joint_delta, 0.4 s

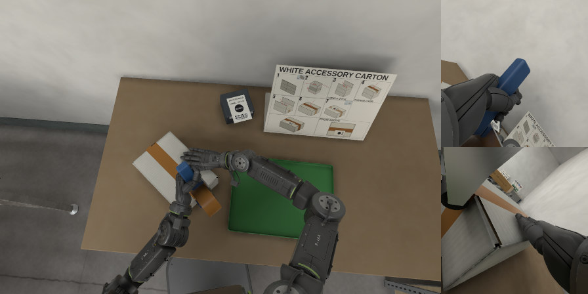R joints 47 44 -74 89 106 -29 -61, 511 -81 63, 16 31 -94, 28 90 35, 25, tips 47 87 63, 23 121 81, 4 129 85, -15 121 82, -33 104 70. L joints 7 10 -49 128 -41 -37 136, 431 -85 322, 43 -89 16, -90 -44 -6, 0, tips 30 -57 83, 18 -40 97, 5 -24 69, -7 -21 70, -17 -27 71. Torso joints 739. Base. Camera 237 -105 1066, 32 -5 -95, -17 -99 0

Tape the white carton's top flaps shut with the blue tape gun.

R511495482491480495520485t500500500i500491509m500488511r501499501l500500501 L556514528505598440496500t500481473i498508496m500499495r499499494l503503493 B500500500
